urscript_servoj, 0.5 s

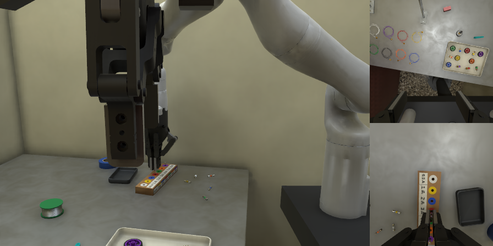R joints -158 -59 -107 99 -60 71 -38, 510 -448 59, 0 0 -100, 97 -26 0, 4. L joints 25 16 4 84 -1 80 158, 453 165 307, 0 0 -100, 0 -100 0, 85. Camera 415 404 368, 1 -97 -23, -100 -1 0
servoj([-2.7500, -1.0291, -1.8656, 1.7333, -1.0531, 1.2380, -0.6643]) # right
rq_move(243) # right
servoj([0.4393, 0.2799, 0.0616, 1.4613, -0.0173, 1.4006, 2.7652]) # left
rq_move(0) # left

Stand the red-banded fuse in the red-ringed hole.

servoj([-2.7492, -1.0297, -1.8857, 1.7399, -1.0543, 1.2147, -0.5719]) # right
rq_move(242) # right
